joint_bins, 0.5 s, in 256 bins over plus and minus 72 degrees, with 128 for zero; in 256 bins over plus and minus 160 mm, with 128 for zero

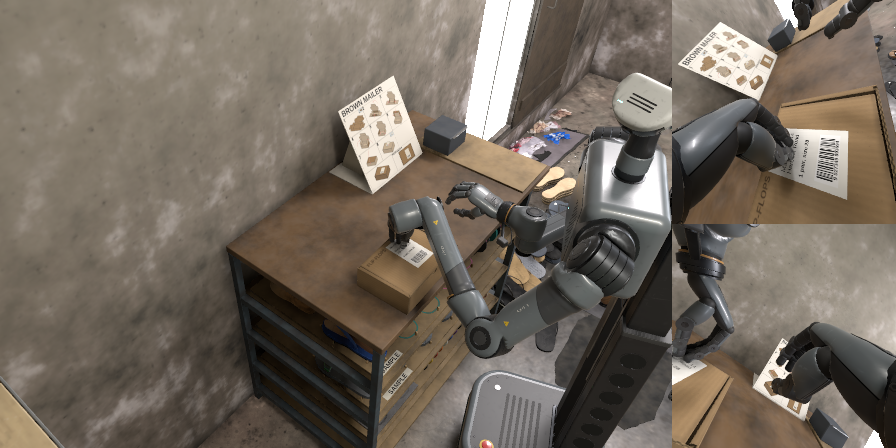R joints -16 31 -53 131 -79 -74 81, 412 -134 171, 72 -26 -64, 61 -19 77, 20, tips 17 28 123, 25 65 125, 6 65 124, -14 65 120. L joints 30 19 -33 105 49 -81 -20, 527 -21 91, 0 0 -100, -31 95 0, 0, tips 17 -39 123, 24 -55 124, 6 -56 124, -14 -58 121. Torso joints 717. Base. Camera 297 1144 1249, 26 -69 -68, -94 -35 0

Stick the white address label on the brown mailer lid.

128 128 128 128 128 128 128 54 128 128 128 128 128 128 128 128 128 128 128 128 123 131 128 138 127 125 131 13 128 128 128 128 128 128 128 128 128 128 128 128 128 128 128 128
